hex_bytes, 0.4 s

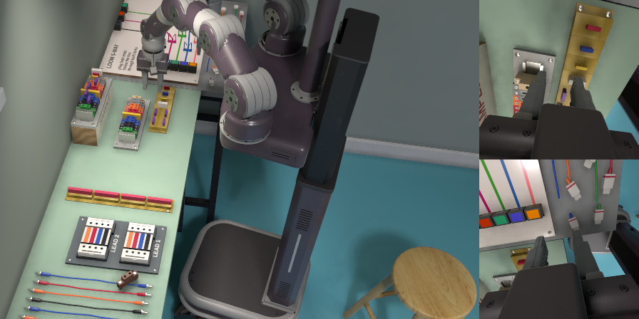R 23 1257 1709, 0 100 0, 100 0 -6, 37. L -143 1295 1547, 0 100 0, 100 0 -7, 37. Base. Camera 1378, 8 72 69, 99 -11 0

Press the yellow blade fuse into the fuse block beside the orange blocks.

8008008008008008009AC8B098D85F80480380D9B8800800800
